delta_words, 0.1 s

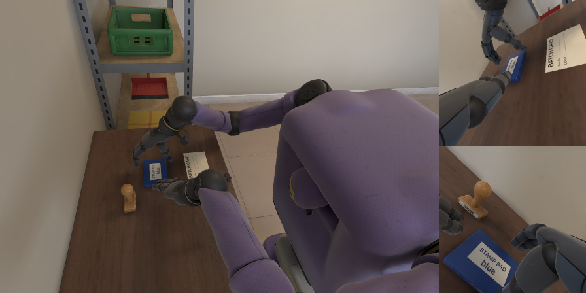R -155 566 555, 0 100 1, -97 1 -22, 83, tips 17 -11 104, 26 92 107, 7 92 107. L -54 584 407, -1 100 0, 82 1 -57, 27, tips 51 -88 63, 26 -131 84, 7 -131 84. Camera 607, 6 66 75, 100 -9 0

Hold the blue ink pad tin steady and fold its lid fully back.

R left 1 L left 1t500500500i500500500m500500500
